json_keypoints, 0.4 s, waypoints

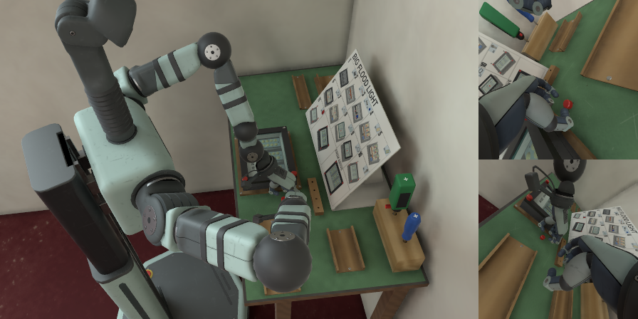R 372 -202 891, 0 0 -100, 62 78 0, 16, tips 14 19 91, 14 59 92, 6 36 62, -8 34 55. L 422 -84 800, -1 0 -100, -73 69 0, 16, tips 14 -19 91, 14 -59 91, 5 -36 62, -8 -34 55. Base. Camera 39 -706 1869, 24 59 -77, 88 -46 -8
{"right": {"points": [372.1, -202.5, 1011.4, 361.1, -216.4, 891.4, 383.6, -187.9, 891.5], "thumb": [13.9, 19.0, 90.8], "index": [14.1, 59.5, 91.8], "middle": [5.6, 36.4, 61.8], "ring": [-8.2, 33.8, 55.4]}, "left": {"points": [422.7, -84.0, 920.3, 408.6, -72.0, 800.4, 434.8, -96.8, 800.3], "thumb": [14.1, -19.2, 90.8], "index": [14.0, -59.2, 91.4], "middle": [5.2, -36.5, 62.4], "ring": [-8.2, -33.6, 55.0]}, "base": [0.0, 0.0, 0.000]}

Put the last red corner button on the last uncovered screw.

{"right": {"points": [372.0, -202.8, 1011.4, 361.0, -216.6, 891.3, 383.5, -188.1, 891.5], "thumb": [13.8, 19.2, 90.7], "index": [14.1, 59.5, 91.7], "middle": [5.6, 36.5, 61.1], "ring": [-8.1, 33.8, 55.5]}, "left": {"points": [422.3, -84.1, 897.9, 409.2, -72.6, 777.7, 435.9, -97.4, 778.0], "thumb": [14.1, -19.2, 90.7], "index": [13.9, -59.2, 91.3], "middle": [5.2, -36.6, 61.7], "ring": [-8.2, -33.6, 54.7]}, "base": [-0.1, 0.0, 0.000]}
